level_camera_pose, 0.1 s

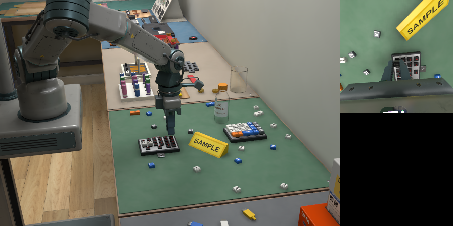R -9 608 1128, 0 100 0, 17 0 -99, 16. Base. Camera 652, -1 44 90, 100 2 0
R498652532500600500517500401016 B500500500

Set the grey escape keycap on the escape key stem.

R498654532499600500518500402010
